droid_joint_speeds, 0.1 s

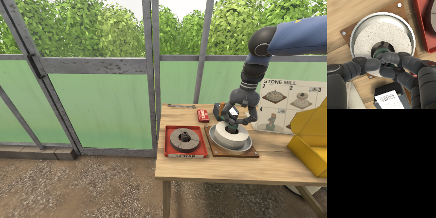R joints 132 43 -124 115 -75 25 89, 689 -275 929, 0 0 -100, 39 92 0, 1, tips 0 -14 159, 15 12 161, -15 7 160. Torso joints 495. Base. Head 7 32. Camera 145 6 1331, 84 10 -54, 12 -99 0

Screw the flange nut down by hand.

[-0.13, 0.07, 0.20, 0.01, -0.12, -0.06, 1.81, 1.00, 0.000, 0.000, 0.000, 0.000, 0.000, 0.000, 0.000, 0.000, 0.000, 0.002, 0.000, 0.000, 0.00, 0.00, 0.00]
